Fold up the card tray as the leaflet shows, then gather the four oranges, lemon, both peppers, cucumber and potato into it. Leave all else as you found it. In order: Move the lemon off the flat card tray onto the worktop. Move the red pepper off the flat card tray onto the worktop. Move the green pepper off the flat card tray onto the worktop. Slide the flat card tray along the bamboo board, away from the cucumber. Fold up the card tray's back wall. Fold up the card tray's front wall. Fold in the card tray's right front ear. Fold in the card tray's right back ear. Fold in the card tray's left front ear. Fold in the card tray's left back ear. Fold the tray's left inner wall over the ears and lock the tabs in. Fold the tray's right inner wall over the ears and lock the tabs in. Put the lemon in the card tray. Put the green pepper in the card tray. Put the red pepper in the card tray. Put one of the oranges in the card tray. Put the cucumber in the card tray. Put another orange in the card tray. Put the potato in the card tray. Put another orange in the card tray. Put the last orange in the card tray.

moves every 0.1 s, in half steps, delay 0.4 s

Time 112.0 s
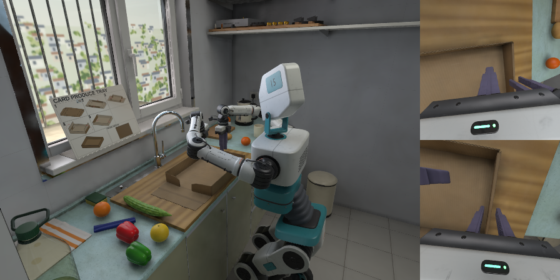C522 R516667623500600500552500585034e585614651 L486663607512593535548464580000e481616510

R431502425500500500495e428486442 L458502394486502504500
R431500425 L459502393486500504500
R432504427501500502493 L459502393488500503500
R437524433 L458502394488502503500
R448548444 L458502396488502503500e506500432
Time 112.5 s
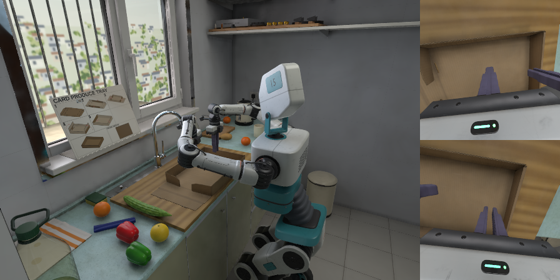C522 R502664607501600500552500585013e567609641 L474664578509596526550473582000e474615488

R469572468 L459500398488500503500e510496435
R488584488 L458500396489500505500
R497576499 L460502395487500505500
R501558502 L460502395486500504500
R501538502 L458500396488500503500
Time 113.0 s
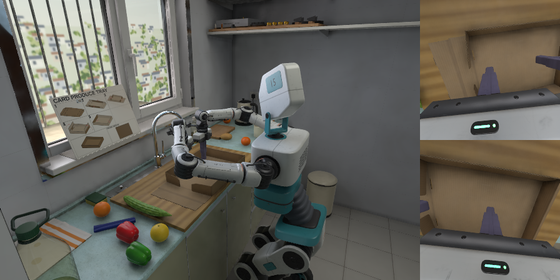C522 R484669588501600500552499585000e550611623 L463664549506599516551483584000e474616467

R500522500 L459504398489500505500
R500520500 L465530411491500504500e518512451
L470558428490502502500
L480570458
L493568488
